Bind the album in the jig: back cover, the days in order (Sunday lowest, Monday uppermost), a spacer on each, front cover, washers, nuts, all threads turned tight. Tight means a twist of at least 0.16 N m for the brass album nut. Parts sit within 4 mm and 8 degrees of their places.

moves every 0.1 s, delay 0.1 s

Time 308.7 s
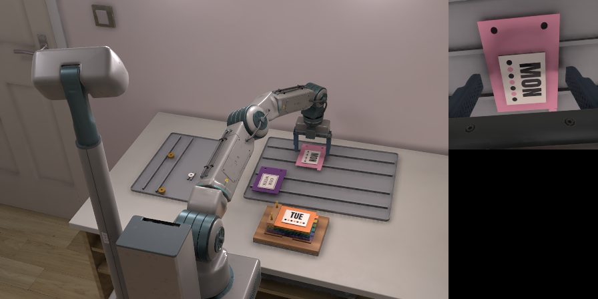C536 R550812668500600500595500470099e494733602

R500512500
R500509500
R500505500
R500503500
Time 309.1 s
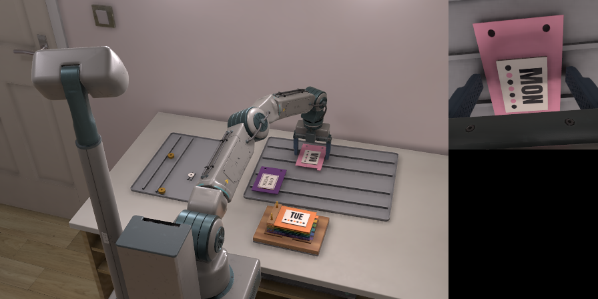C536 R550816668500600500595500470099e494735603

hold
hold
R500499499500500500497
R500499499500500500496
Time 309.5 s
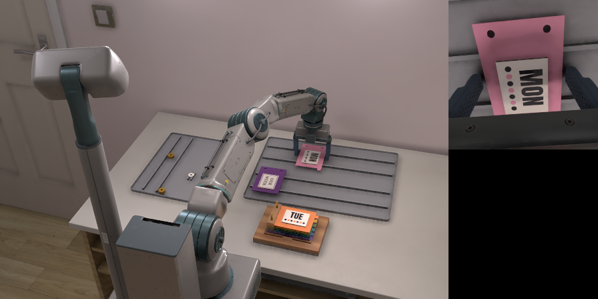C536 R550816668500600500595500470099e494736603

R500500500
R500500501500500500497
R500500500
R500500499500500500497
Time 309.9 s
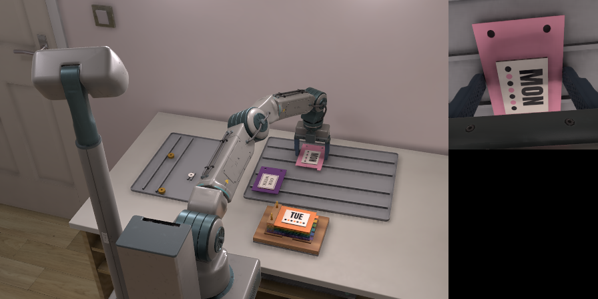C536 R549816668500600500595500470092e494736603

hold
R500500500500500500497
hold
hold
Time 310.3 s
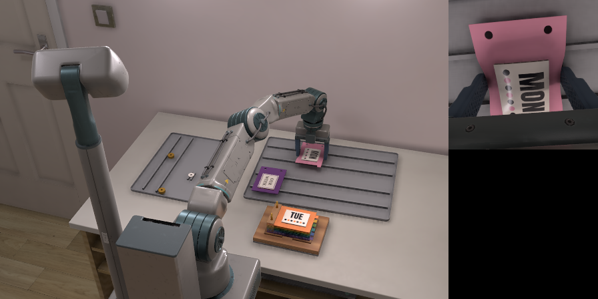C536 R549816668500600500595500470086e494735603

R500490500
R499479498500499500500
R496469491500495500500
R493466480500490500503
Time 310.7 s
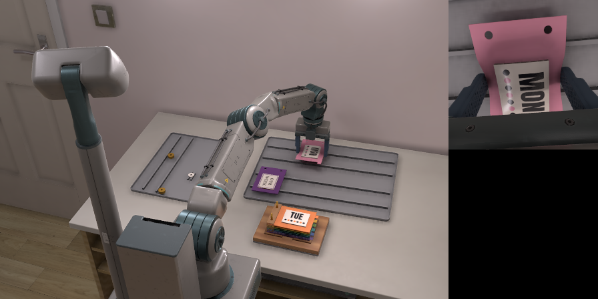C536 R549811667500600500596500470086e494733602

R487467465500482501500
R482470451499476501500
R478474442499471500497
R477477439499470500500
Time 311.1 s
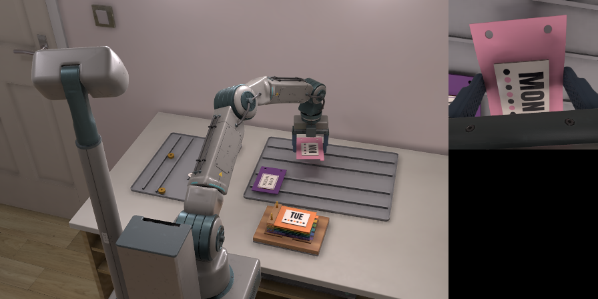C536 R545799652500600500600500497089e486712597

R477482438498469500509
R478487437498469500500
R477494436498468500500
R477498435498468500500
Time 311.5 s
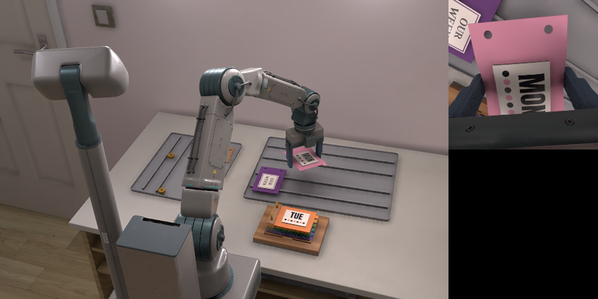C536 R538792627501600498592500539089e479690582

R478501436498468500500
R478502436498468500500
R478502437499468500500
R479503440499470500500
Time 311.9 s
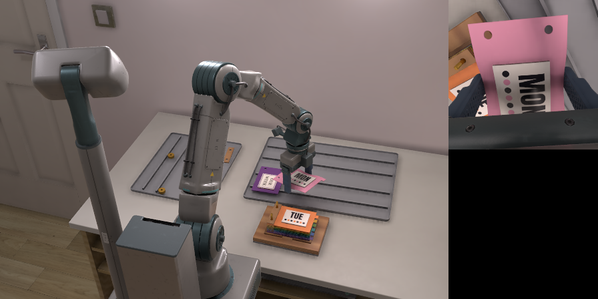C536 R531792600503600497566500575089e476676565

R483506450499475500500
R486511461499480500500
R491513475499487500500
R495512486499493500500
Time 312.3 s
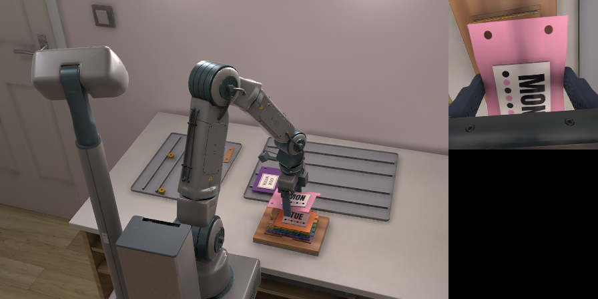C536 R525795581504600498538501593089e476669551

R499507495
hold
hold
R500500500
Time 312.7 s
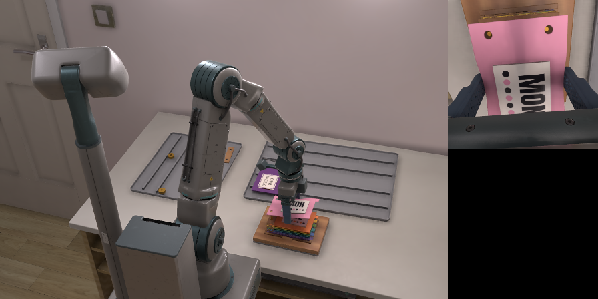C536 R525798579504600497534501594089e477669551

hold
R500502500501500501500
R500505499502500504500
R500508499502500506500
R500508500
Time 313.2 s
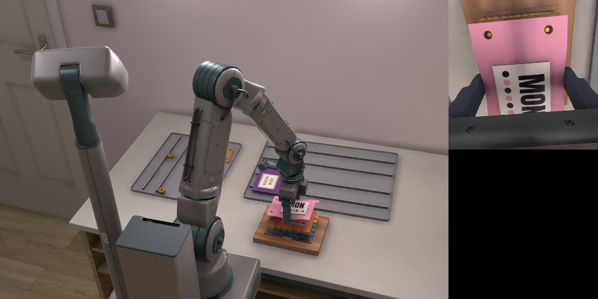C536 R525799578501600498535501594089e478669551

R500507500499500498500
R500505499496500492500
R501505500495500490500
R501505501496500492500
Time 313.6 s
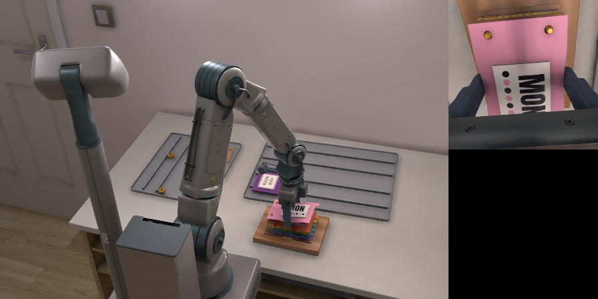C536 R525802578505600496535502594089e479671554

R501504500498500495500
hold
R500500500500500499500
R500500500
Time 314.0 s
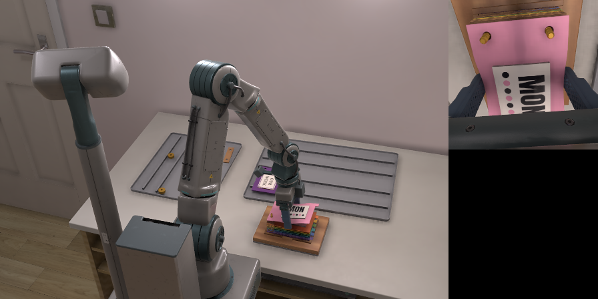C536 R525803578512599494535502594089e476671557

hold
hold
R500500499
hold
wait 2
